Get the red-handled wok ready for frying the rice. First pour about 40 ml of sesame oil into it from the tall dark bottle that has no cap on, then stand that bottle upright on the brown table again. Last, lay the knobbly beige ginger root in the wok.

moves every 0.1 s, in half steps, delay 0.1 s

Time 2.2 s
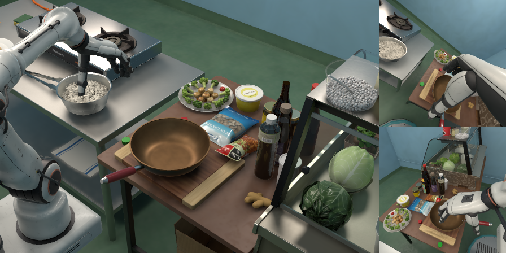C538 R426721595500600499563500578136t521485675i530648677m506649678r482650673l460647646e386655466

hold
R512502505498500498500t500506501i500494501m500494500r500494500l500496502
R529508512494500494500t500511501i500489501m500488500r500488500l500492504
R550516524489500489500t500511501i500488501m500488500r500488500
R569520536485502485500t500512500i500489500m500488500r500488500
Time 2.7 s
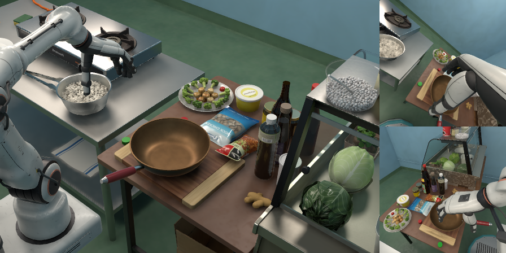C538 R432723598505600495563501578122t521495677i530637678m506638678r482639673l460640649e387653472

R583524543483502481500t500512500i500489500m500488500r500488500l501497502
R591526545484500479500t500512500i500489500m500488500r500488500l501496502
R591526543484500479500t500502500i500501500m500499500r500495500l501495502
R589526541484500479500t500511500i500496500m500498500r500495500l500492503
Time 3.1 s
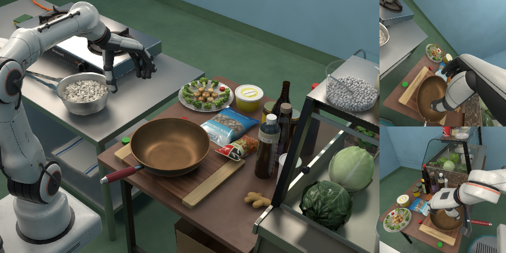C538 R451728607518597481564503577097t521507677i530626678m506626678r482626673l461636652e392649493

R589526541484500479500t500502500i500498500m500497500l500502499
R591528541484500477500t500504500i500497500l500499501
R591530539484498477500m500499500l500496502
R591530537486498479500t500514500i500494500m500498500l500490503
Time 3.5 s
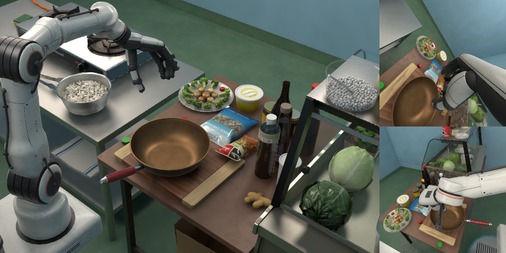C538 R472734616532589469564504576092t521511677i530625678m506624678r482623673l461633653e399650513

R591530537486498479500t499500500i500499500l500502499
R593532538486498479500t500504500i500499500m500497500l500502500
R589530535486498479500t500493500i500501500m500499500l500498501
R592530533486498477500i500499500
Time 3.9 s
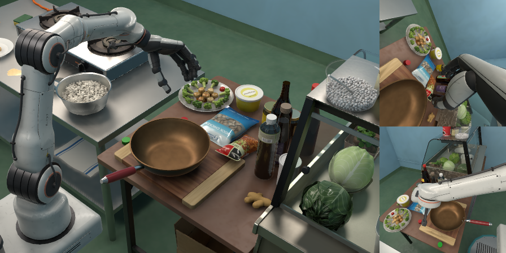C538 R492741623543580458565505576085t521516677i530623678m506621678r482623673l461630654e407656531

R591532535486496477500
R590532533486496479500
R592530531486496477500l500501499
R592532531488496477500
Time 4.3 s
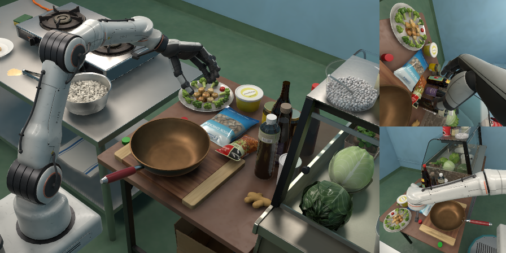C538 R513747631555567450564504576088t521512677i530622678m506622678r482623673l462622656e417667546

R592532531488496477500l500501499
R592534529488496477500l500500499
R592536527486494477500l500500499
R595538522486494477500l498508498
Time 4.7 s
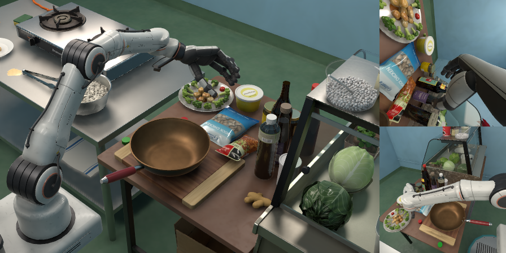C538 R534755638565552445564503577088t521512677i530622678m506622678r482623673l463615658e427682559

R595538514488494477500
R594540507490494477500
R591540497491494481500l500501499
R581538484493496485500l500501499
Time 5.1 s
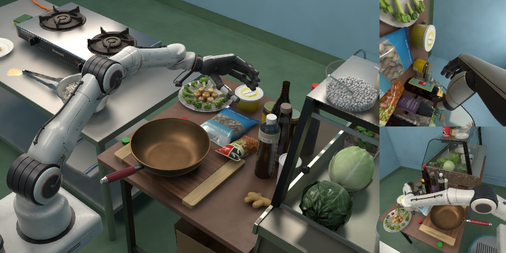C538 R554763640572537442562501578088t521512677i530622678m506622678r482623673l462622656e437700566

R564528477495496490500l500501499
R542520481l500500499
R521508490l498507498
R508502495
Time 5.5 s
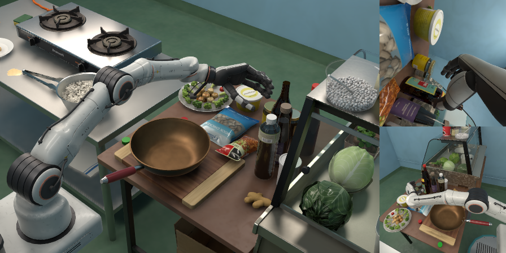C538 R565768636575533442561501579088t521512677i530622678m506622678r482623673l463616658e442707566

hold
hold
hold
Rl500500499
R498496496
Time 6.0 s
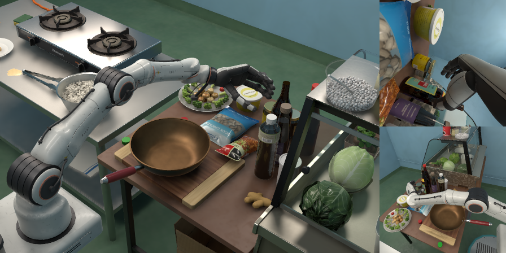C538 R565768636575533442561500579088t521512677i530622678m506622678r482623673l462619657e442706566

hold
R498496496l499503499
Rl499504499
hold
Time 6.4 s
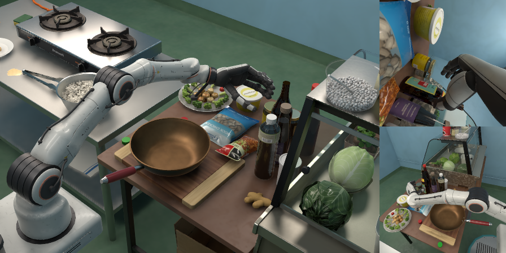C538 R565768636575533443561500579088t521512677i530622678m506622678r482623673l463614658e442706566

Rl499506499
R502500496l499507498
R511506485l499507498
R520512470l500502499
R527516460l499503499
